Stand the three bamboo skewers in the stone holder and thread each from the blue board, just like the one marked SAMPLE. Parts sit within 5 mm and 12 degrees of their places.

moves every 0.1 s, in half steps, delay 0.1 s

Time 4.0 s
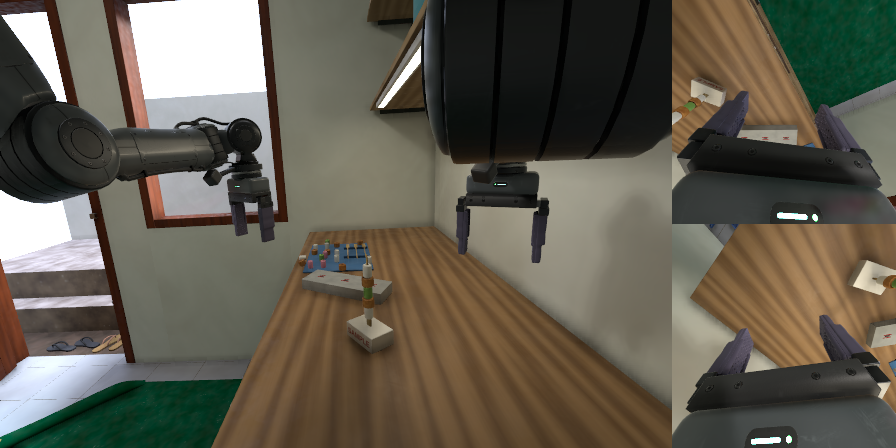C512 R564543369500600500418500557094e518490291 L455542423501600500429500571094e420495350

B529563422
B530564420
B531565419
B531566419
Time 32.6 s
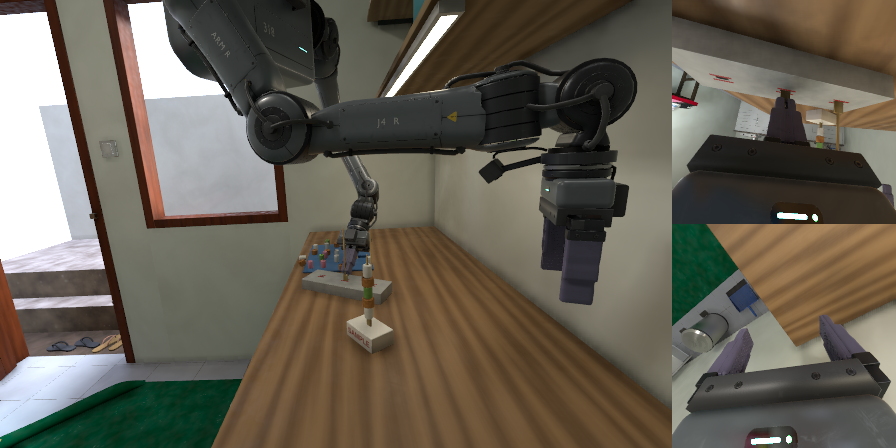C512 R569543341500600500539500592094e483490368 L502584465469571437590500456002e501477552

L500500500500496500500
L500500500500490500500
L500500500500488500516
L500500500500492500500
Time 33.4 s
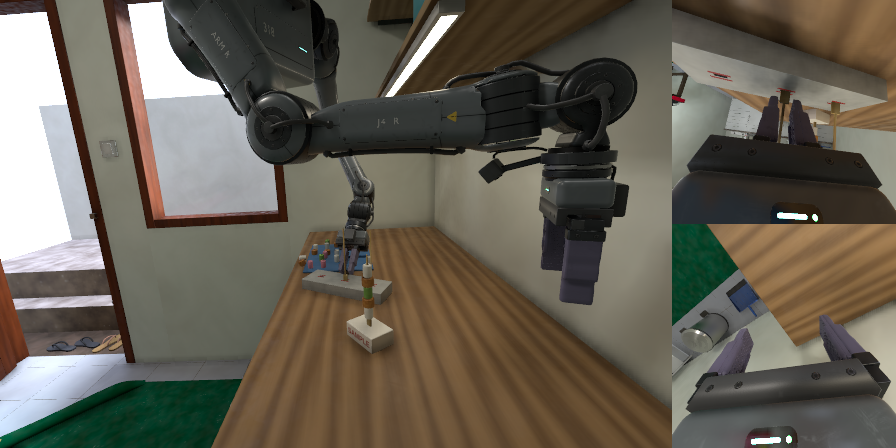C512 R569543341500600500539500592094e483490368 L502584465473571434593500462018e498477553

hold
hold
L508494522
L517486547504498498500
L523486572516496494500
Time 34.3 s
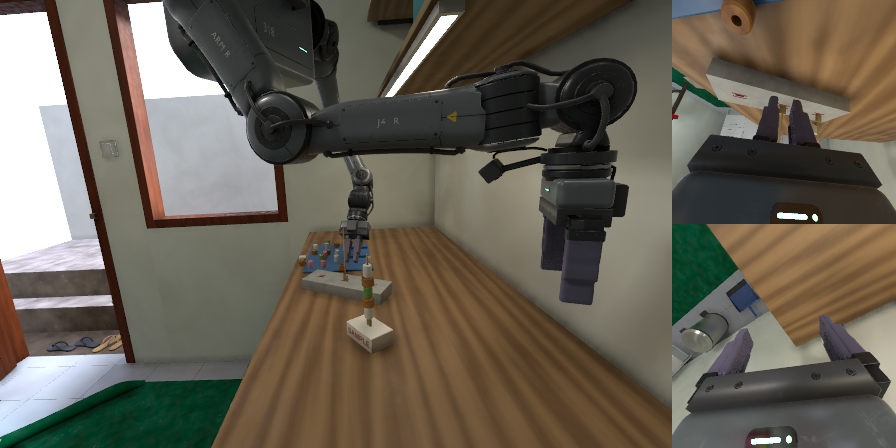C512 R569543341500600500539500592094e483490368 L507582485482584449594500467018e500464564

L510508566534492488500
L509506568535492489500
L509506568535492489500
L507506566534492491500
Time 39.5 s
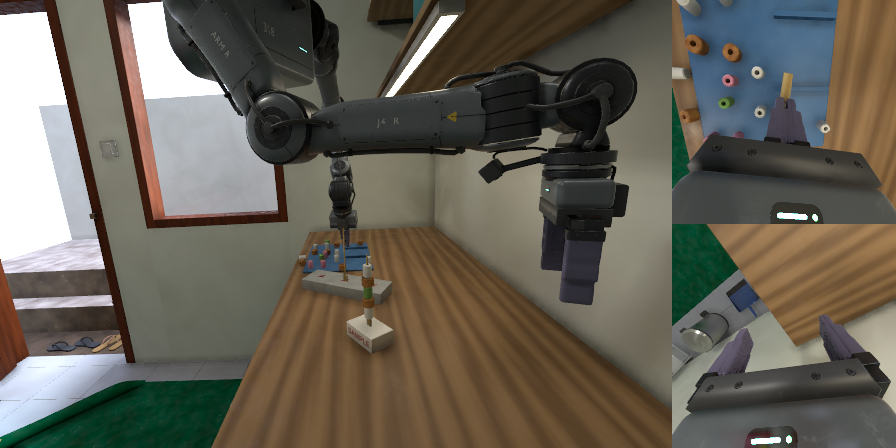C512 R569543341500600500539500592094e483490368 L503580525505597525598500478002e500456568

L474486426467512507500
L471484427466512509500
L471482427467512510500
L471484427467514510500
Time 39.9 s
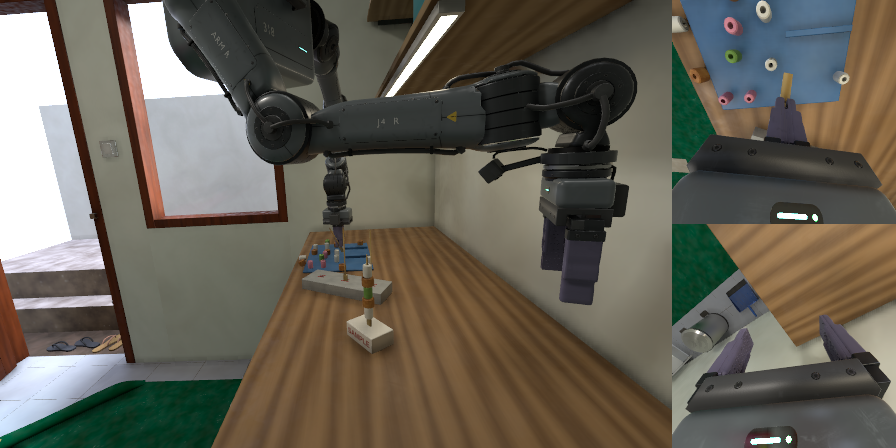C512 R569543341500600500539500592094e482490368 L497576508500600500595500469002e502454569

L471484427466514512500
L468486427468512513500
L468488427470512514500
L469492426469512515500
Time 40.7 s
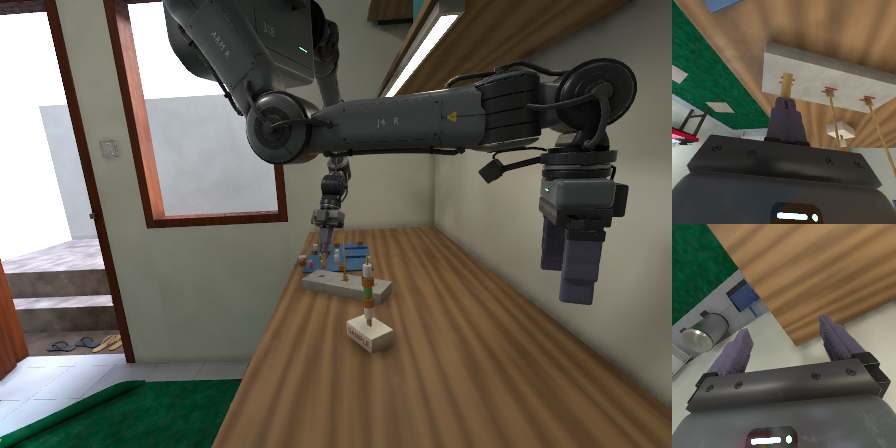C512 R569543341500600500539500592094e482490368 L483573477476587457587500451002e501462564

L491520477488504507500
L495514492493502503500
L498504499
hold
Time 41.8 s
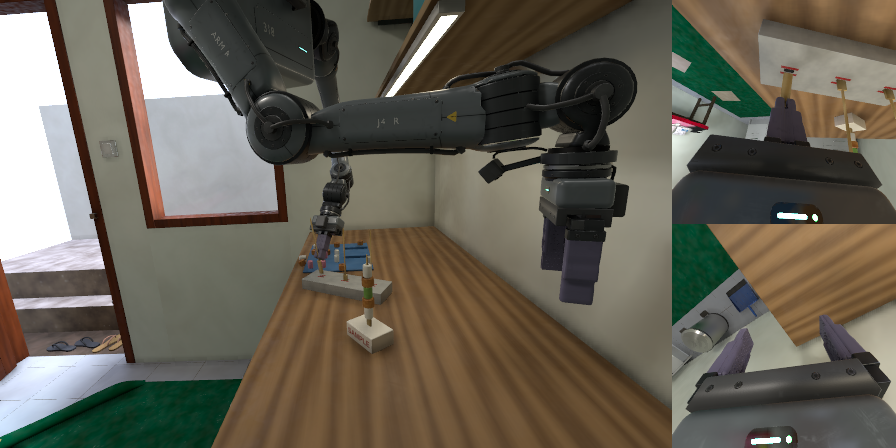C512 R569543341500600500539500592094e483490368 L482576474473584453586500450002e500466562

L500506500
L500506500
L498504499
L498502496
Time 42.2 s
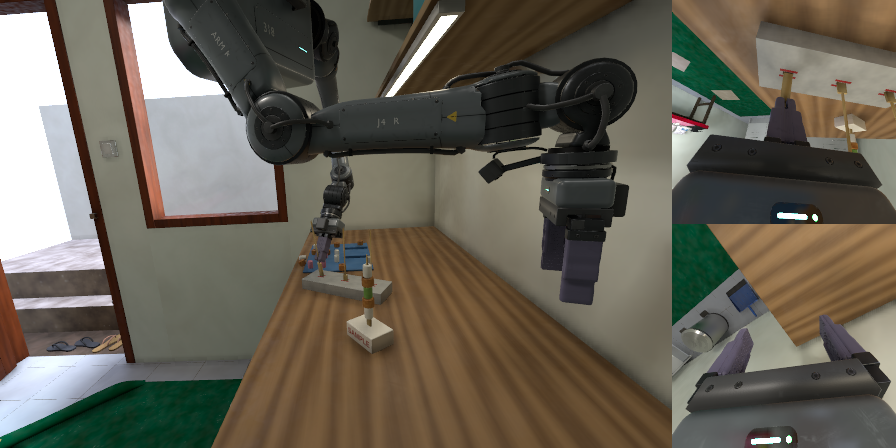C512 R569543341500600500539500592094e483490368 L482578474472583452586500450002e499467561

L499502497497500501500
L500502500493500503500
L502502504490500505500
L502502504487500509500
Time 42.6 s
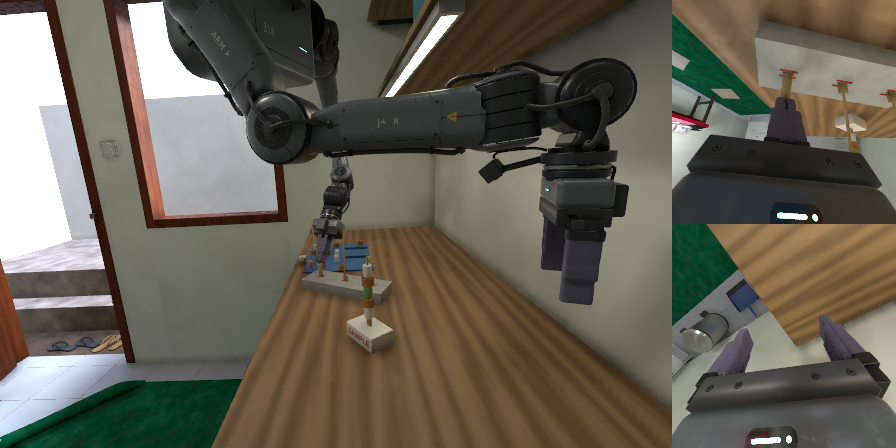C512 R569543341500600500539500592094e483490368 L482578474471581449586499450002e500467561

L502502504487500509500
L502504504487500506500
L502506504487500506500
L502506504488500507500
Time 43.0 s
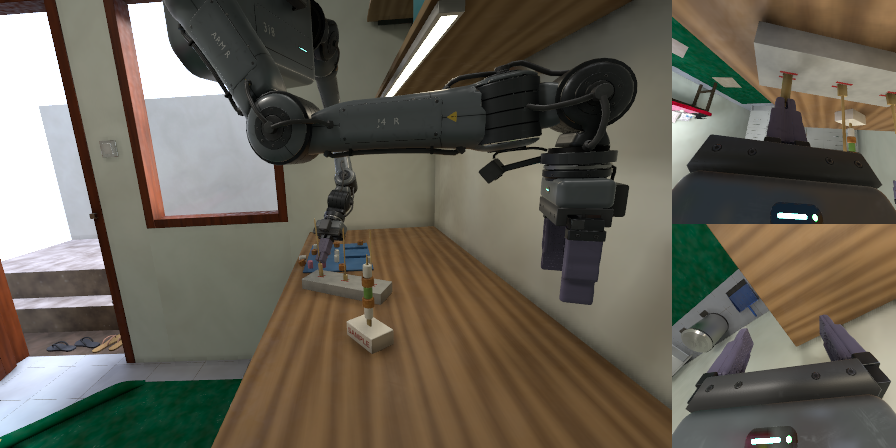C512 R569543341500600500539500592094e482490368 L483579475467574442587499450002e501467561

L501506503492500505500
L501510503496500502500
L500510500
L500512500
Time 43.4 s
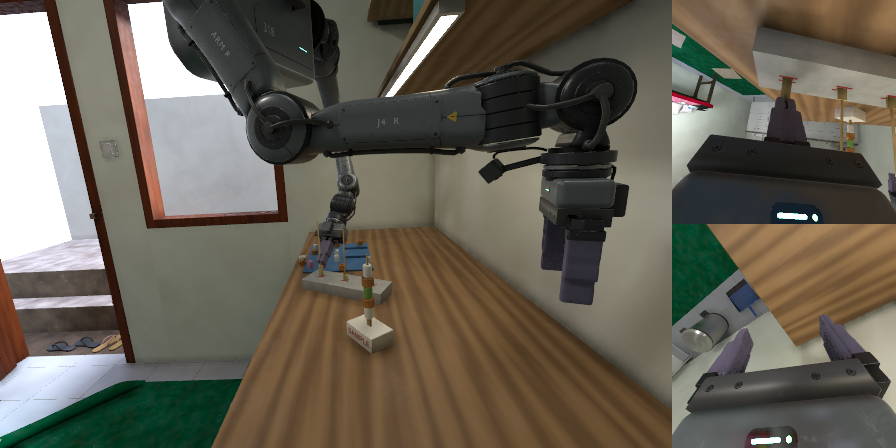C512 R569543341500600500539500592094e482490368 L483580476465570438587499450002e501468560

L500512500
L500510500
L500510500
L500510500
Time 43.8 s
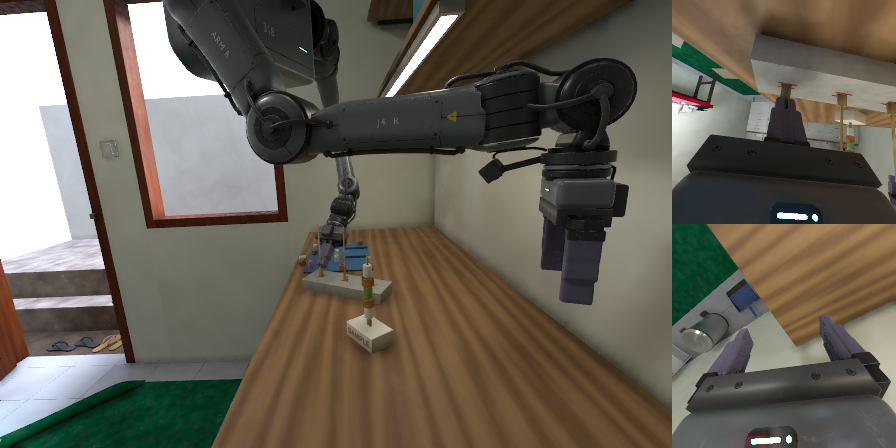C512 R569543341500600500539500592094e482490368 L483583476465570438587499450002e501470559

L500508500
L500506500
L500504500500494500500
L500500500500486500500
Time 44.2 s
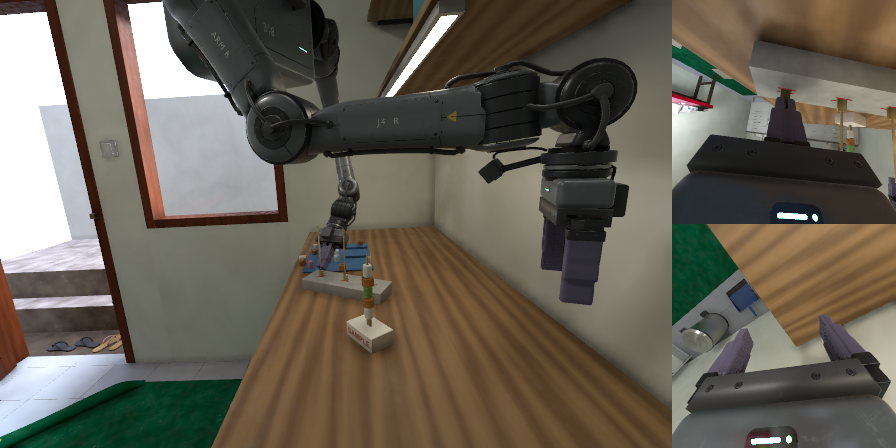C512 R569543341500600500539500592094e482490368 L483584476465570438587499450002e500471558

hold
hold
hold
L500500500499498502500
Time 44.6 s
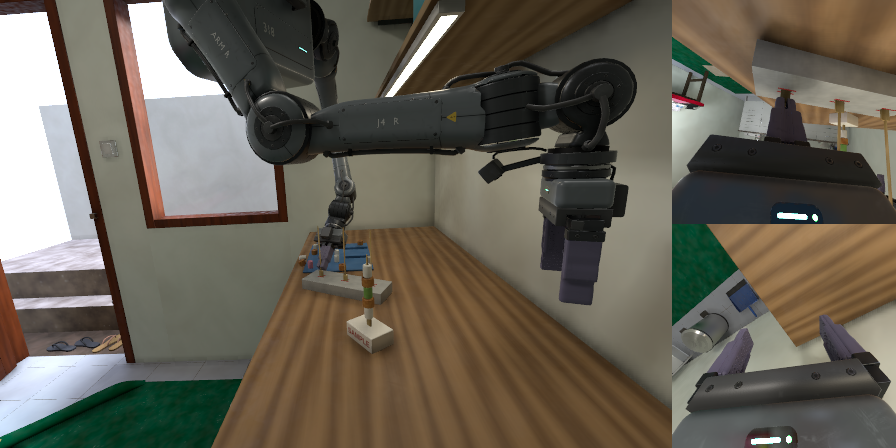C512 R569543341500600500539500592094e483490368 L483584476469570436589499455002e498470559

L500500500499494502500
L500500500500490500500
L500500500500488500516
L499500502500492500500
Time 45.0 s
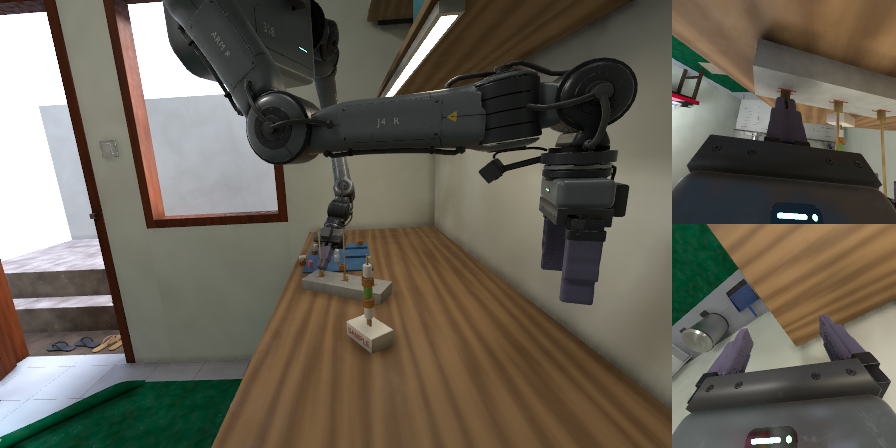C512 R569543341500600500539500592094e483490368 L483584476472570434592499460002e496470559

hold
hold
hold
hold
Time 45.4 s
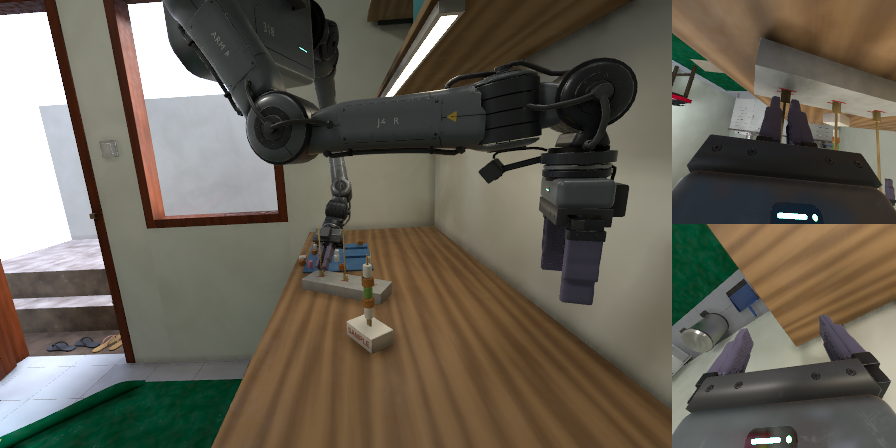C512 R569543341500600500539500592094e483490368 L483584476474570434593499462018e496470560

hold
hold
R478500508497500493500 L510486514501498498500
R455498518494500487500 L519470529506496499500
R428502530492500483500 L528470537515490495500
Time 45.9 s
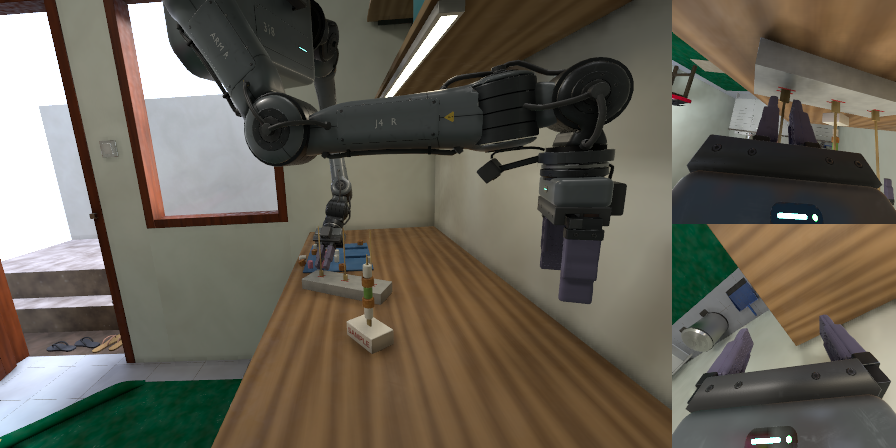C512 R566543342504600498539500592094e475494370 L485582478475571434593499463018e497466563

R415498533491500480500 L542478532522484492500
R405496536491500480500 L544488521526480493500
R404496538493500481500 L542496515529478492500
R402496537495500485500 L542502513529480492500
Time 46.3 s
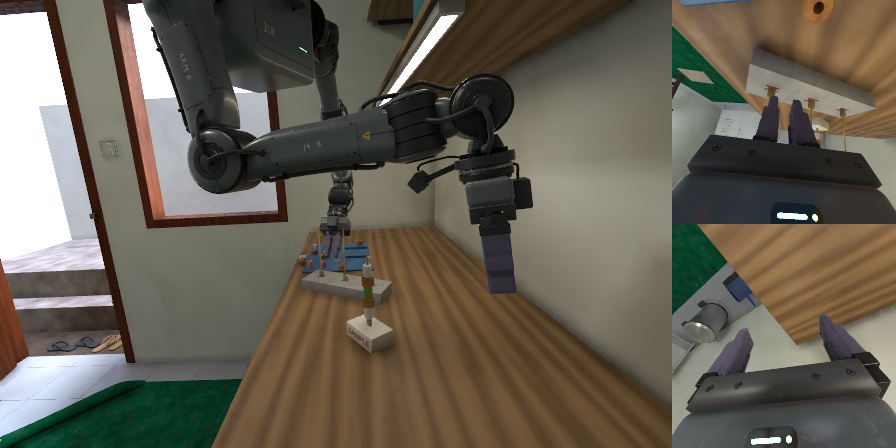C512 R547542350518598492539500592094e446501376 L493578484486582445597500475018e498459567

R400496538495500490500 L543504511528480494515
R400498540 L546504510529478495500
R399498539500500500500 L546502510531478496500
R397498534504500505500 L547502511530480498500
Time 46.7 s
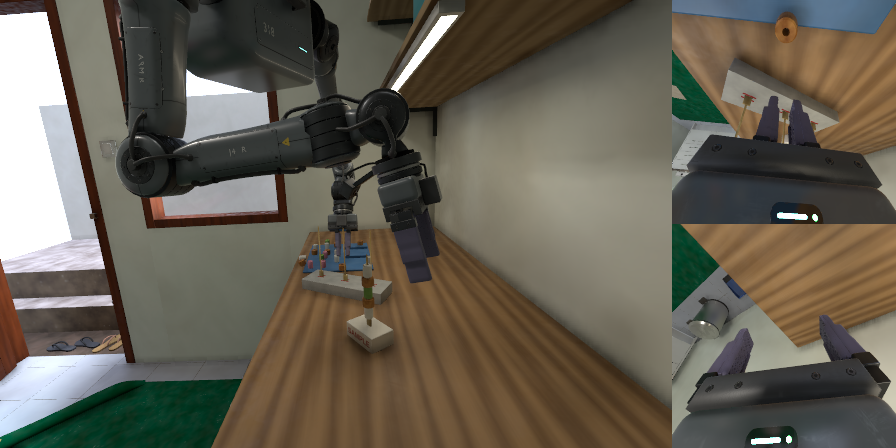C512 R525541359525596489539500592094e419498377 L503579487497593464600500491020e498460566

R395498523505500510500 L552502512529480500500
R398500496506500516500 L555502514531480501500
R399502468509500520500 L558500514529480502500
R404502457509500523500 L563500517529480502500
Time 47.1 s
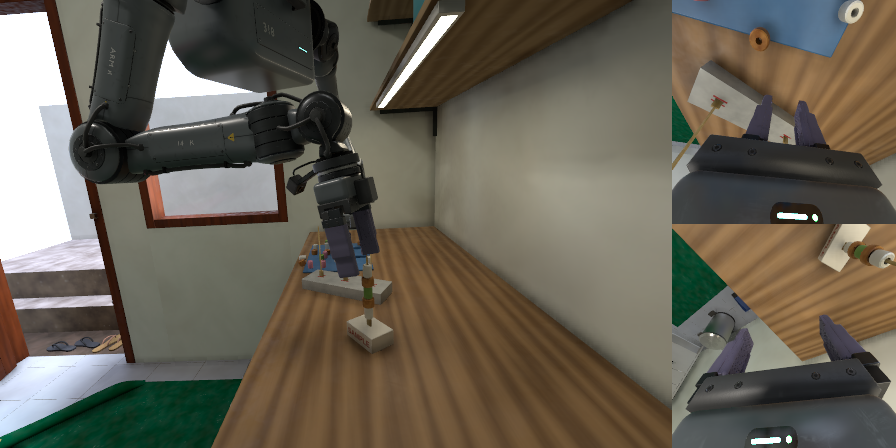C512 R502541360516598493539500592094e405492391 L514579490501599486600500507033e500466562

R414502456509500523500 L569500518530480505500
R435500460507500519500 L580500513529480507500
R458500473506500513500 L592500516527480506500
R480500487 L592500516521486504500
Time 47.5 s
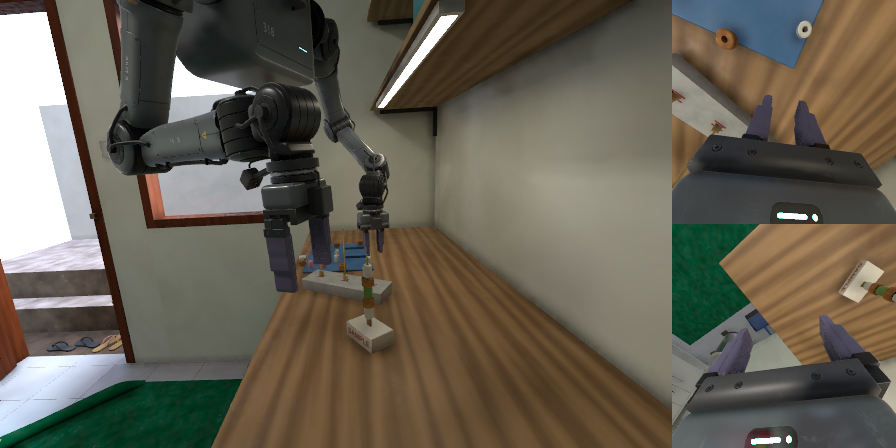C512 R485541352502600499539500592094e409491402 L531579494498600508597500522033e505477551

L586498515514490504500
R500502500499500502500 L566498512509494504500
L543500504
L521502501
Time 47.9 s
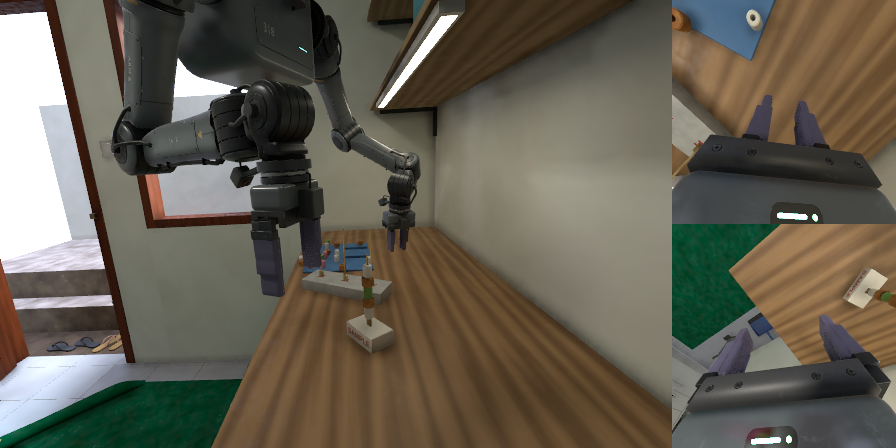C512 R483541351500600500539500592094e408491402 L548579496495598517596500529033e512482543

hold
hold
hold
R500498500 L500498500
R500490500e501490498 L500490500e502488501
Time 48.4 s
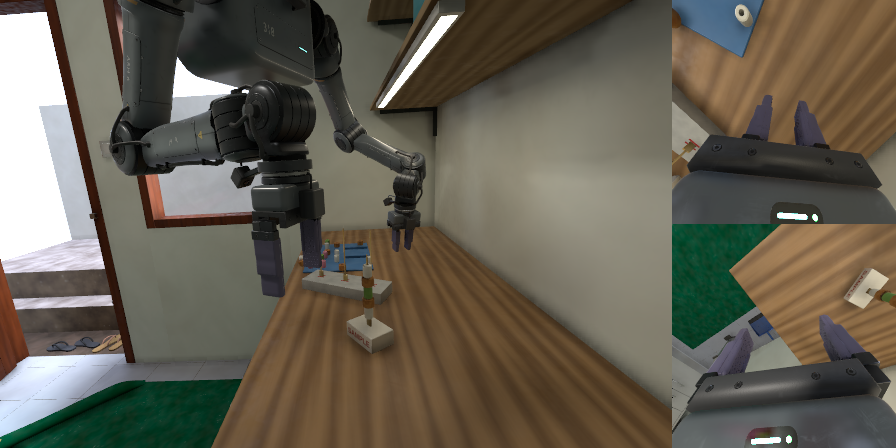C512 R483541351500600500539500592094e408491402 L549579497495598517596500529033e512482542

R500474500e501474498 L500474500e502472501
R500460500e501462498 L500460500e500460500
R500452500e501458498 L500452500e499458502
R500454500e501460498 L500454500e500458500
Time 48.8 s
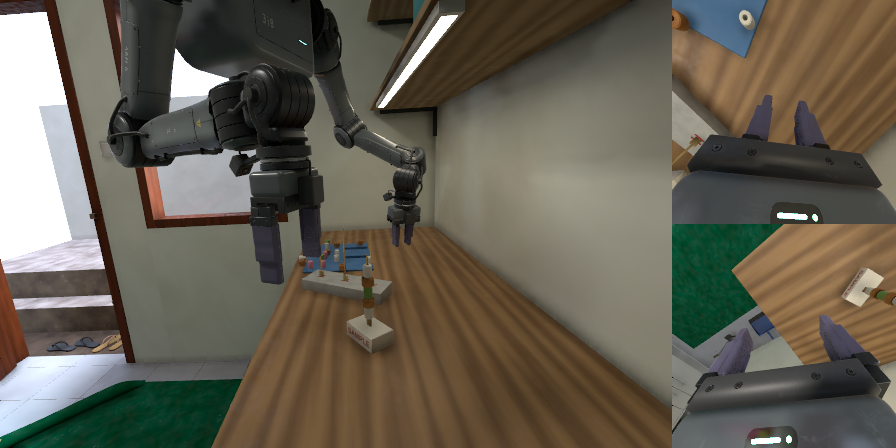C512 R483534351500600500539500592094e408484401 L549572497495598517596500529033e513475543

R500462500e500460500 L500464500e500460500
R500476500e500466500 L500478500e501468498
hold
hold
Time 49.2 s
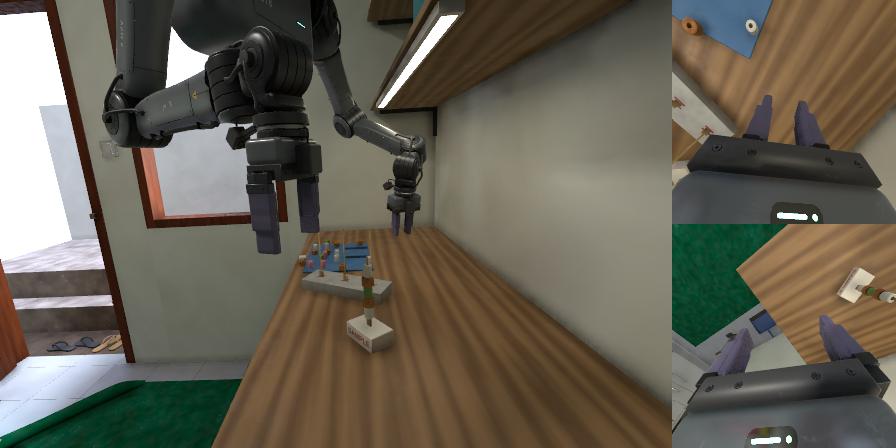C512 R483527351500600500539500592094e408477401 L550565497495598517596500529033e513468542

hold
hold
R500500500
B497499502
B487497509
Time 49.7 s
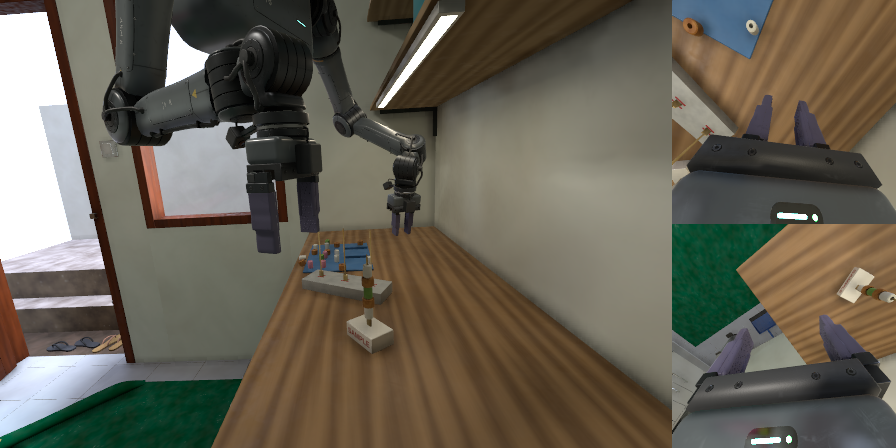C512 R483527351500600500539500592094e408478401 L550565497495598517596500529033e512468542

B473494519
B460491529
B451488536
L497500500 B446486539
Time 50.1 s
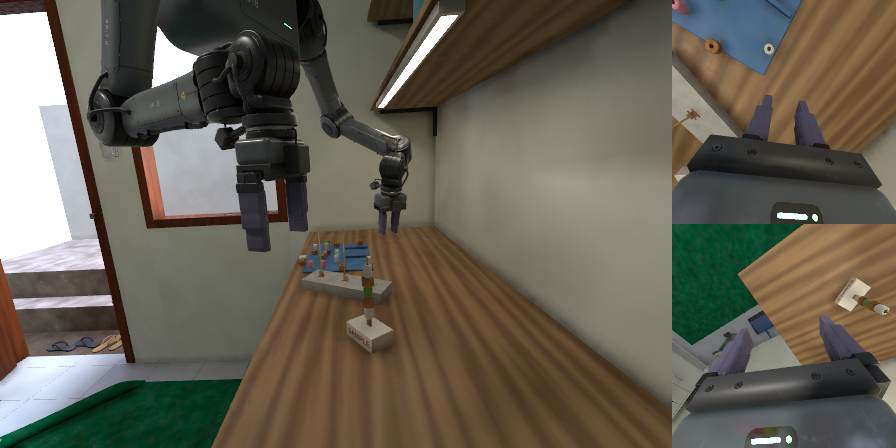C512 R476527355500600500533500594094e395478400 L532565505494598517594500535033e487469549

B445486538
B450488535
B460490529
B472493521
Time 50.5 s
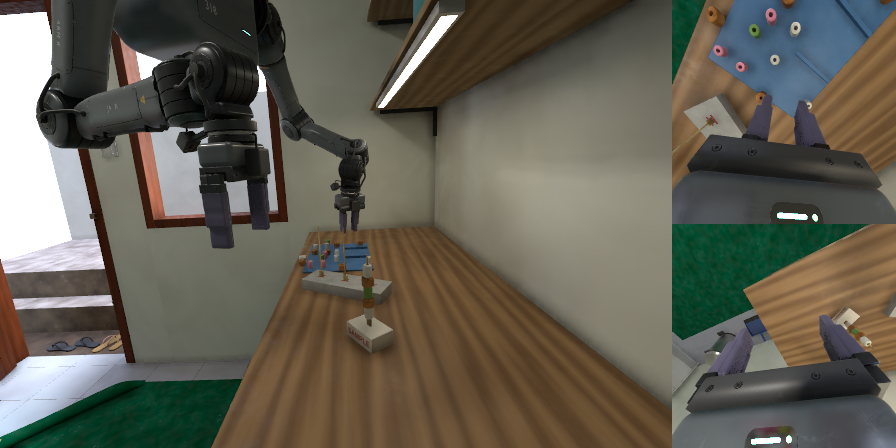C512 R461528361500600500522500598094e377478397 L500565517492598516589500546033e453468555

B487497510
hold
hold
hold
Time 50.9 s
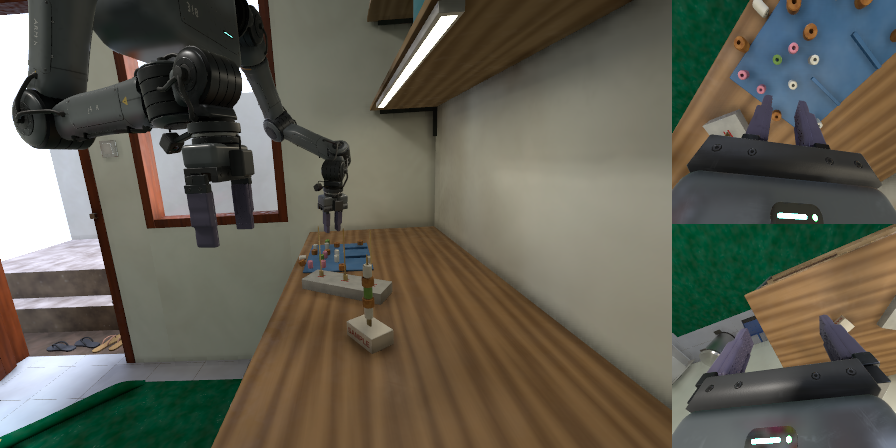C512 R459527362500600500519500598094e375478396 L493565519492598516588500548033e448468556

hold
hold
hold
L500508503501506501500
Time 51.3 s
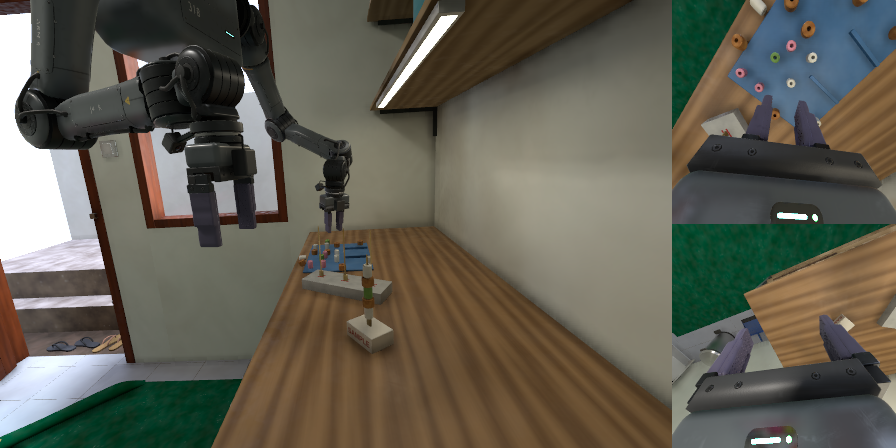C512 R459527362500600500519500598094e375478396 L493565519492598516588500548033e448468556

L500518506506514503500
L501526507508520503500
L503532508508524503500
L500536511510528504500
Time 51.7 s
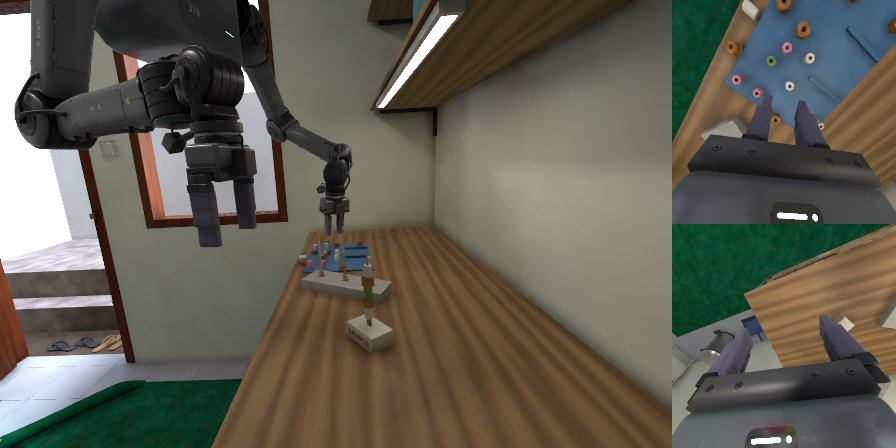C512 R459527362500600500519500598094e375478396 L493570520492597521593500538033e450469554

L501538510511530503500
L501538510511530503500
L503536511510530501500
L504534510510528501500
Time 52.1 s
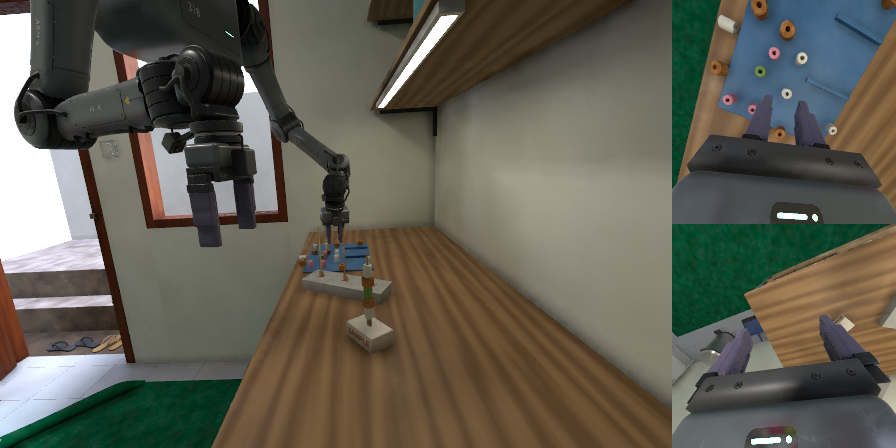C512 R459527362500600500519500598094e375478396 L494578522495595531599500515033e455470552

L503530508508524500500
L503522506507518499500
L501512507506512500500
L500506503
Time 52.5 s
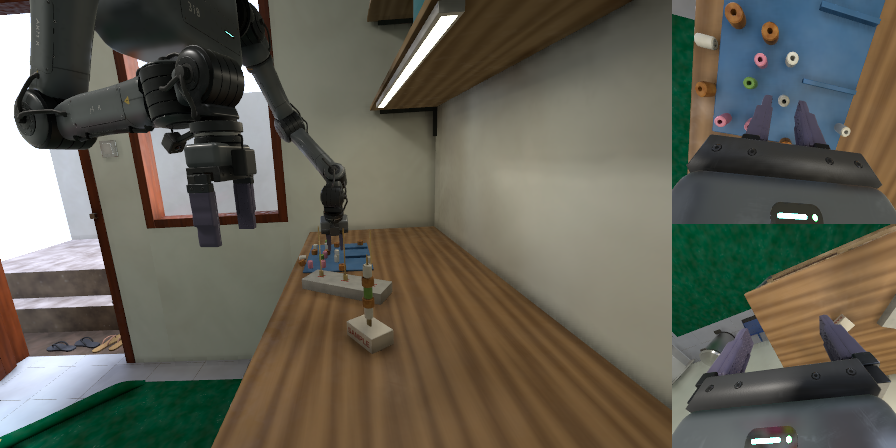C512 R459527362500600500519500598094e375478396 L494584524500593537600500499033e458470550

hold
hold
hold
hold
L500514500
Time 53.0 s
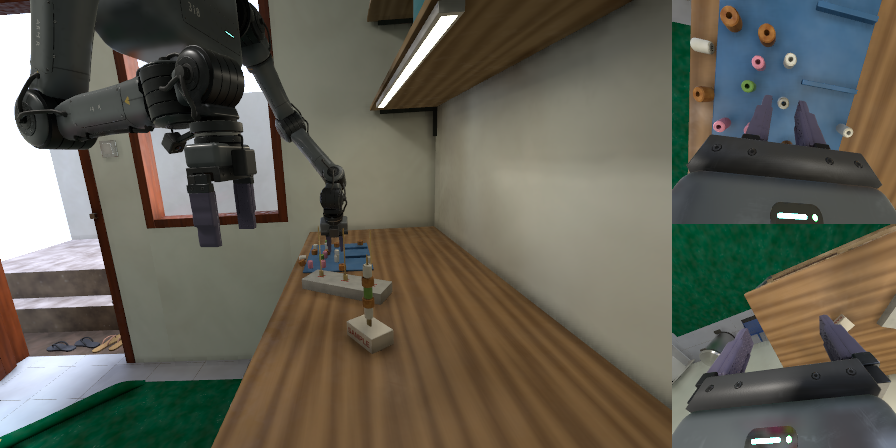C512 R459527362500600500519500598094e375478396 L494585524501593537600500498033e458470550

L499528501
L500534500
L500532500
L500528500
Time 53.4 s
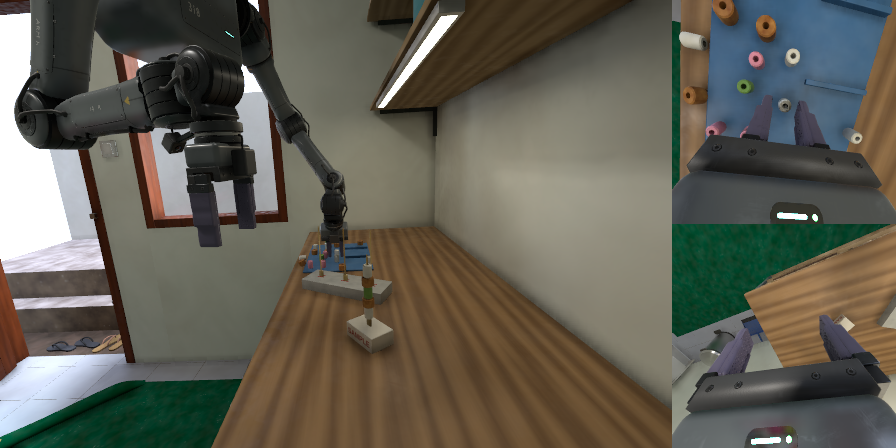C512 R459527362500600500519500598094e375478396 L494591525500593538600500498033e460472546

L500522500
L500512500
hold
hold
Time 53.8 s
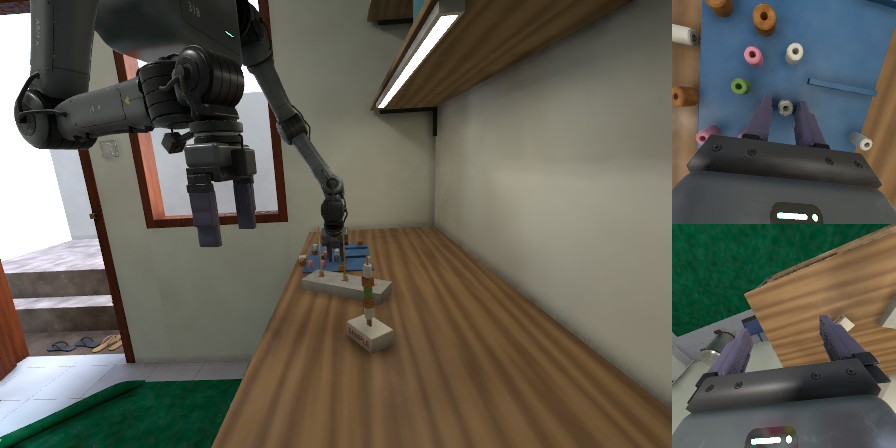C512 R459527362500600500519500598094e375478396 L494595524501593537600500498033e460473544

L500500500499500499482
hold
hold
hold
hold
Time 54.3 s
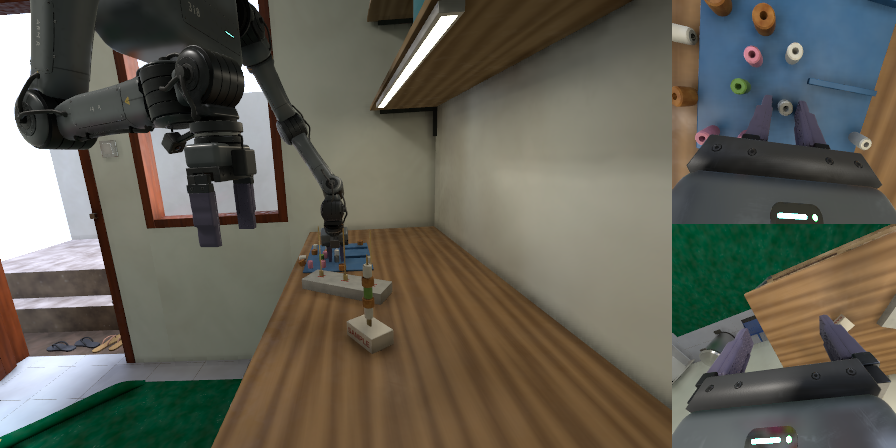C512 R459527362500600500519500598094e375478396 L494595524501593537600500498028e460473545

hold
hold
hold
L497476497500504500497
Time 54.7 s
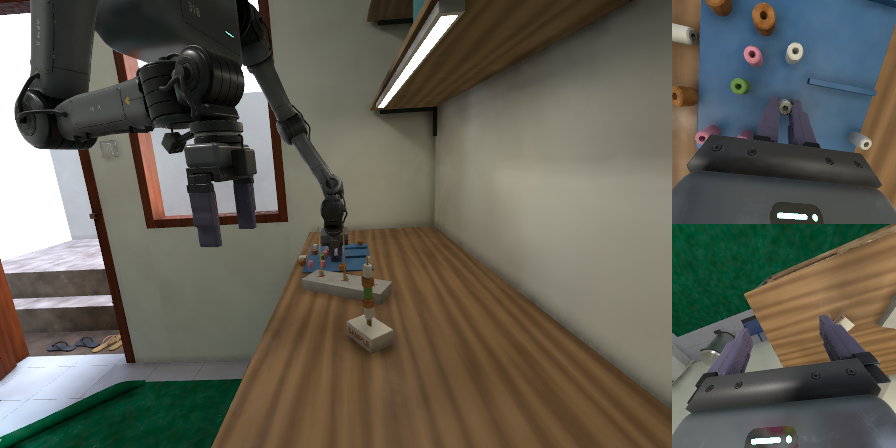C512 R459527362500600500519500598094e375478396 L494595525501593537600500498018e460473545

L493454493500508500500
L486444486501518501500
L479442473501528501500
L473446465500534500500
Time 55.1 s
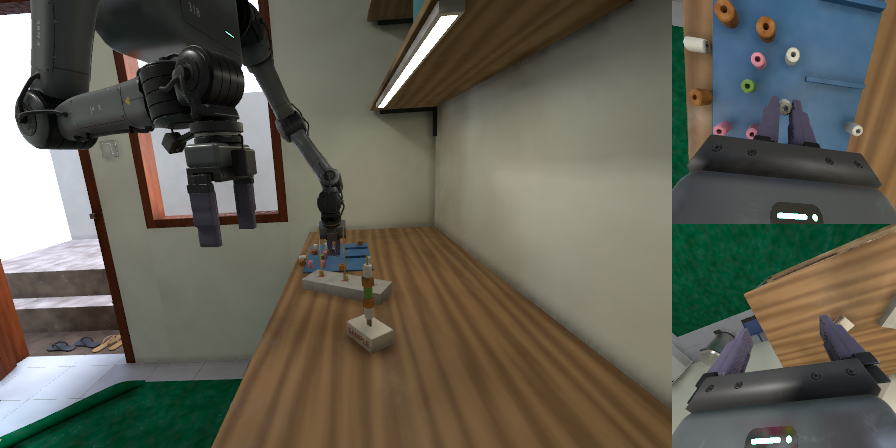C512 R459527362500600500519500598094e375478396 L492584522505593537599500487017e458468552

L470452465500536500500
L467454462500536500500
L466452458500536500500
L465446456500536500500
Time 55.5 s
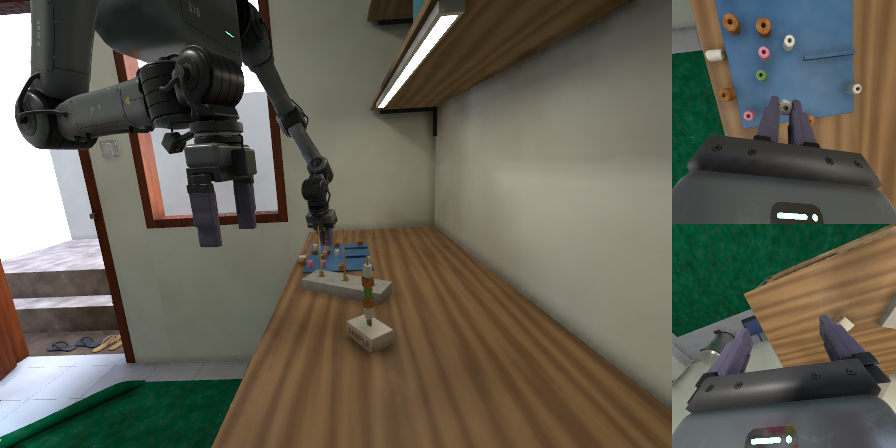C512 R459527362500600500519500598094e375478396 L485573514515593534592500461017e459463558

L462442453500536500500
L457438449500536500500
L453434445500534500500
L452432444500530500500
